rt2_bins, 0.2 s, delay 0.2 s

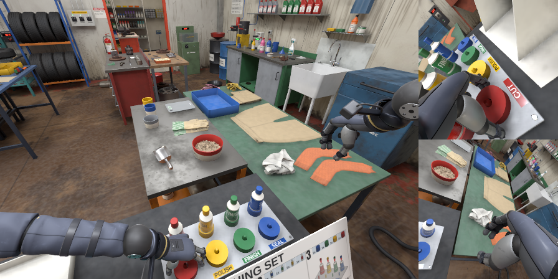R 537 -343 1221, 1 0 -100, 100 4 1, 32, tips 15 23 124, 24 71 126, 6 71 125, -10 41 66, -22 40 60. L 381 74 880, -1 0 -100, -31 95 0, 88, tips 15 5 125, 24 -99 126, 7 -98 125, -10 -40 66, -21 -39 60. Base. Head 0 35. Camera 138 0 1539, 82 0 -57, 0 -100 0

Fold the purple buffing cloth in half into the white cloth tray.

0 128 128 128 128 128 128 168 128 128 128 128 128 128 128 128 128 128 128 128 128 128 128 128 128 148 128 128 128 20 128 128 128 128 128 128 128 128 128 128 128 128 128 128 128 128 128 128 128 128
